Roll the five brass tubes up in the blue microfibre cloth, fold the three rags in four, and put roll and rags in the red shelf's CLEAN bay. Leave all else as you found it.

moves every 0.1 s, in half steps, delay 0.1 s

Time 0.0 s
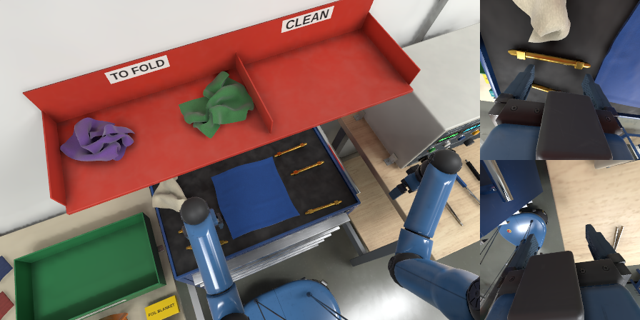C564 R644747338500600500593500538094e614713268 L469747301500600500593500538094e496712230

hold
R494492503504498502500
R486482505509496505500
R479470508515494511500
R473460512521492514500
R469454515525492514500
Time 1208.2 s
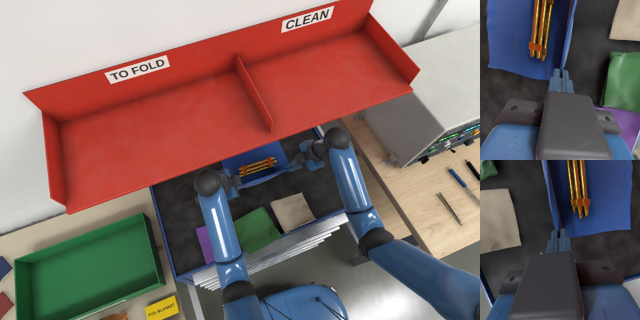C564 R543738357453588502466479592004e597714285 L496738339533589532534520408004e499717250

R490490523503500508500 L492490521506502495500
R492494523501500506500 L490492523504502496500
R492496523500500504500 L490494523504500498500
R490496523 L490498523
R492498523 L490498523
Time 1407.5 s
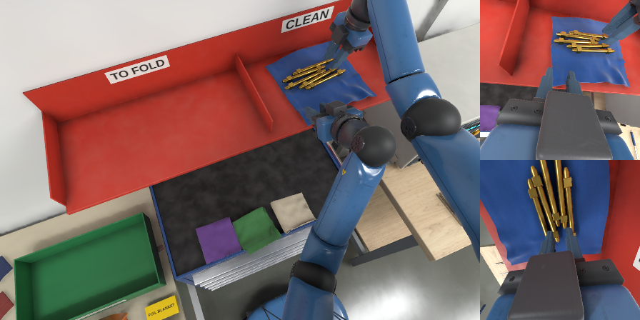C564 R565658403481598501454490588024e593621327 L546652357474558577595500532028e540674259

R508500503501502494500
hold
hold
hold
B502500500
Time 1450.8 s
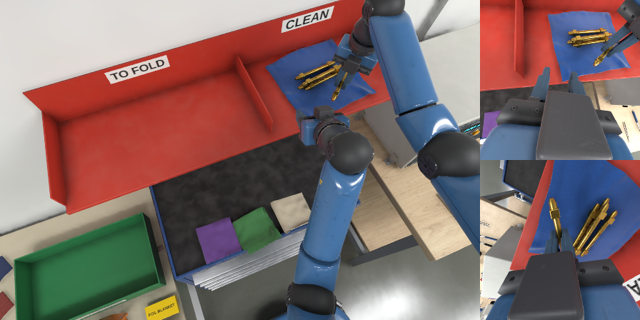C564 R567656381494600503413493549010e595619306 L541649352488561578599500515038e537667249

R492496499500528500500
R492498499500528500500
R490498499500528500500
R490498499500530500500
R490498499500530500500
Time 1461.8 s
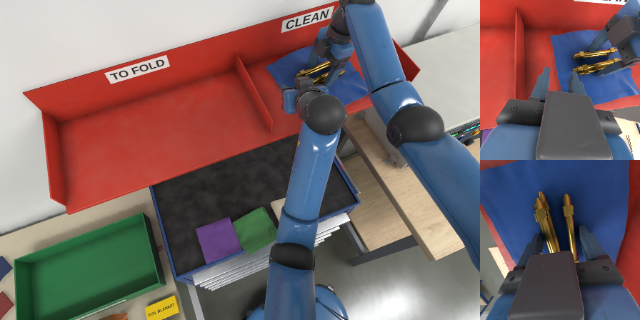C564 R556664396484598493453499588072e588626326 L533649372488561578599500515038e528667269

hold
R500498500500500500497
R500498500500500500497
hold
hold
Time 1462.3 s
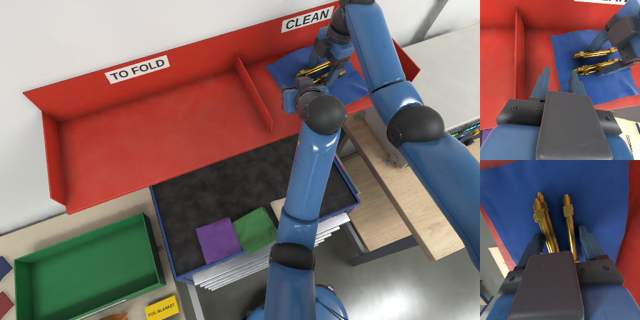C564 R556664396484598493453499588071e588626326 L533649372488561578599500515038e528667269

R500500500500500500497
hold
R502498498
hold
R500500500502500502497
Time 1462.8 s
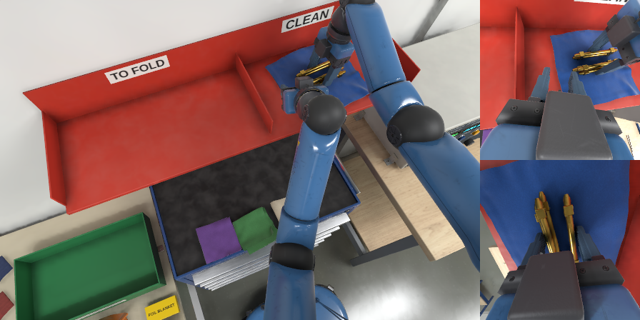C564 R556664396484598493452499588063e588626326 L533649372488561578599500515038e528667269

hold
R500500500500500500497
hold
R500498498
hold
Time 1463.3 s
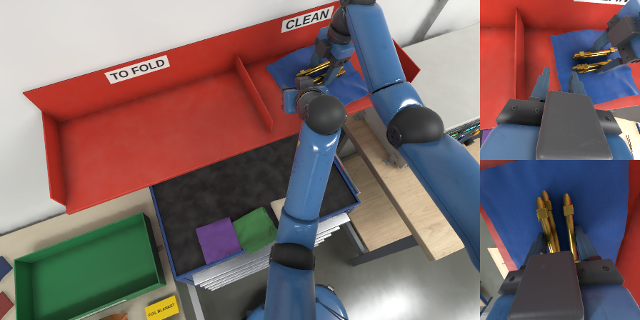C564 R556665396484598494452498588057e588626326 L533649372488561578599500515038e528667269

hold
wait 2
R500498500500500500497
R500498500500500500496
R500500500500500500509
hold
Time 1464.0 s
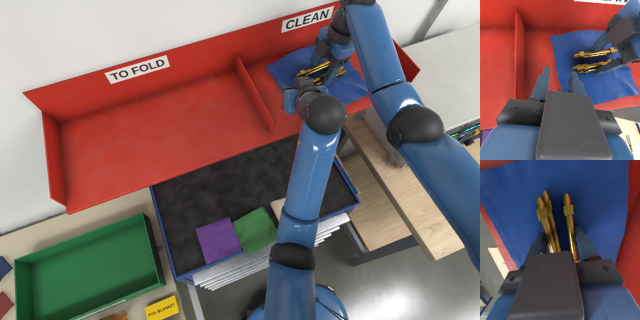C564 R556664396484598493452498588057e588626326 L533649372488561578599500515038e528667269

R500498498500500500509
R500498498500500500497
hold
R500500500500500500497
R500500500500500500497
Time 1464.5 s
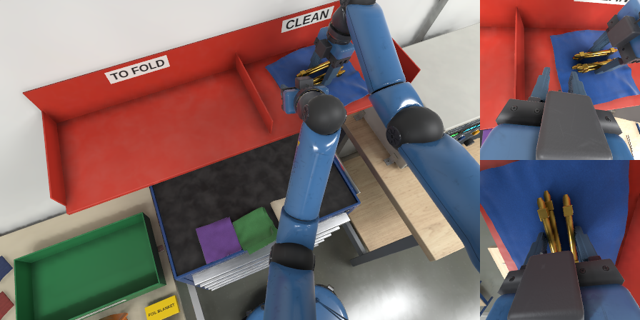C564 R556664396484598493452498588051e588627326 L533649372488561578599500515038e528667269

hold
hold
hold
hold
hold
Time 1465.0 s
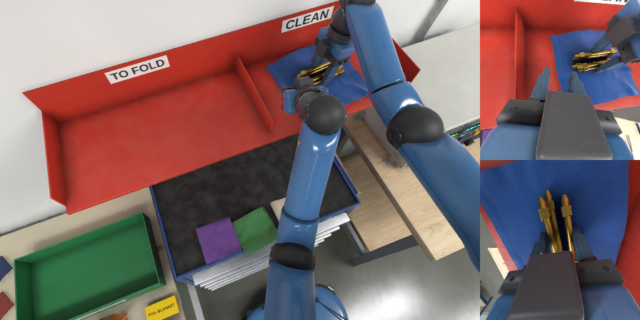C564 R556665396484598493452498588048e588626326 L533649372488561578599500515038e528667269

hold
R500498498500500500497
R500498498500500500509
hold
hold
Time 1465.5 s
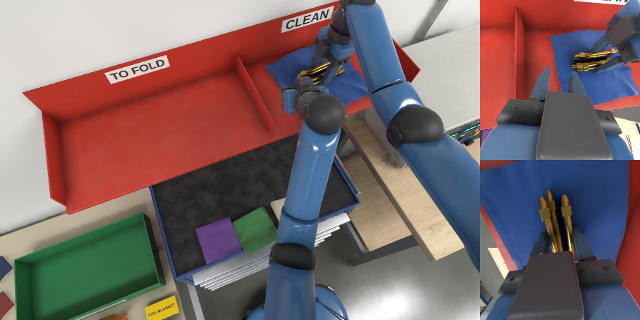C564 R556664396484598493452498588048e588626326 L533649372488561578599500515038e528667269

hold
hold
R500500500500500500497
R500500500500500500509
hold
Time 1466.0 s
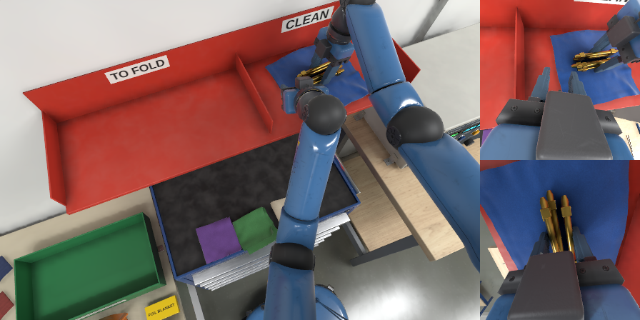C564 R556665396484598493452498588047e588626326 L533649372488561578599500515038e528667269

R502498498500500500497
hold
hold
hold
hold
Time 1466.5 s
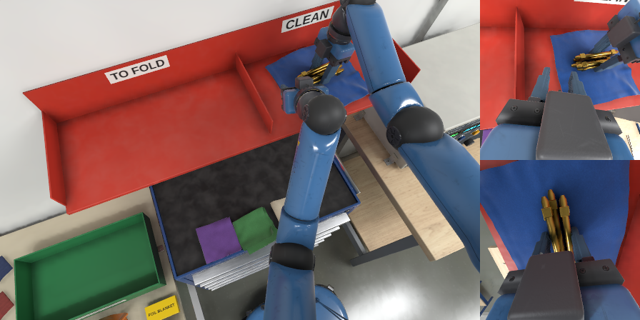C564 R556664396484598493452498588042e588626326 L533649372488561578599500515038e528667269

hold
hold
hold
R500500500500500500503
hold
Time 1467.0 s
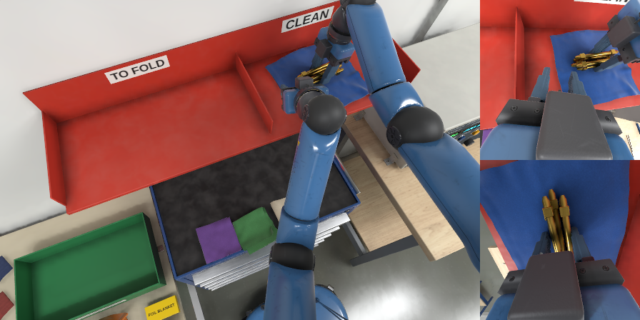C564 R556664396484598493452498588042e588626326 L533649372488561578599500515038e528667269

hold
hold
R500498498500500500497
hold
hold
